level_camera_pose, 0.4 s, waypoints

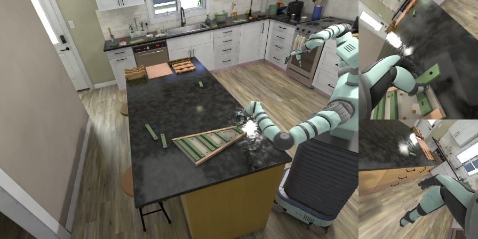R 724 634 1327, 0 100 0, -63 0 77, 81, tips 13 -10 103, 18 89 104, 3 90 105. L 330 912 1086, 1 100 0, 60 0 -80, 22, tips 12 -21 105, 18 -55 106, 3 -56 105. Base. Camera 976, -7 61 79, 99 12 0
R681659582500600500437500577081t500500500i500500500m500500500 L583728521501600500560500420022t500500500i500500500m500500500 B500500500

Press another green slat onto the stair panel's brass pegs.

R681658582500600500437500577081 L576728517501600500591499459007t502488497i500508498m500503499
